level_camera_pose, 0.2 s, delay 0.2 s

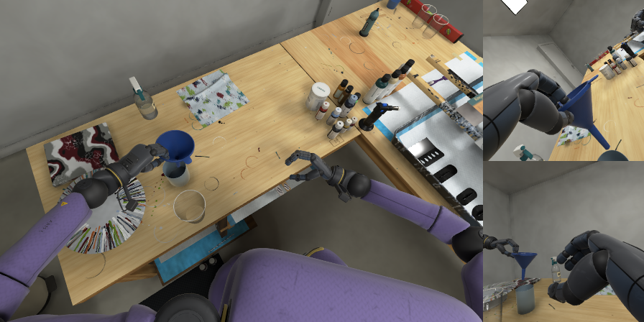R 189 667 271, -92 39 -8, -31 -58 75, 34, tips 17 16 105, 26 65 107, 7 65 107. L -199 635 286, 34 83 45, -48 56 -67, 0, tips 17 -33 105, 26 -46 106, 7 -46 106. Camera 906, 5 91 40, 100 -5 0
R547667318408539492469442575034t500500500i500500500m500500500 L450659321534583545452556433000t500500500i500500500m500500500

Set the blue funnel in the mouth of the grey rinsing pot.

R547667318408539492469442575033t500500501 L443668319534574558462567436000t502485494i500511494m500505497
